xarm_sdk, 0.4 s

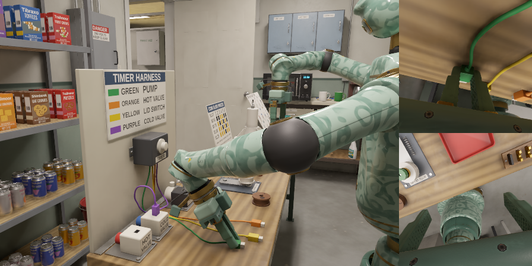R 453 -141 1008, 0 0 -100, 0 -100 0, 110. L 393 392 797, -53 -14 -83, 27 -96 -1, 17. Camera 127 991 1192, 51 -84 -20, -86 -52 0
right.set_servo_cartesian([453.4, -141.5, 1008.5, 180.0, 0.1, 0.0])
right.set_gripper_position(850)
left.set_servo_cartesian([392.8, 392.3, 797.1, -179.4, 33.5, 15.7])
left.set_gripper_position(131)

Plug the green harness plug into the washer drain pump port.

right.set_servo_cartesian([453.4, -141.6, 1008.4, 180.0, 0.1, 0.1])
left.set_servo_cartesian([402.0, 385.7, 830.1, -179.7, 24.5, 15.0])
left.set_gripper_position(0)
